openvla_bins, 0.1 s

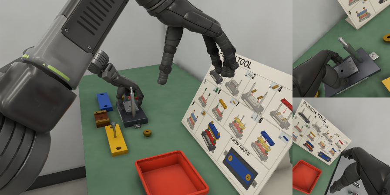R 86 -45 472, 7 91 40, 96 -17 22, 96, tips 15 -12 123, 21 106 124, 4 106 125, -13 107 122, -28 104 102. L -64 34 1038, 7 91 40, -96 17 -21, 43, tips 15 -17 125, 24 -75 125, 7 -75 126, -10 -42 56, -22 -42 51. Base. Camera 483, -7 -91 -40

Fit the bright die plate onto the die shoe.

128 128 128 128 128 128 255 128 128 128 128 128 128 128 128 128 128 128 128 128 128 128 128 129 128 128 128 128 77 125 144 137 129 118 131 128 119 132 128 128 128 128 128 128 128 128 128
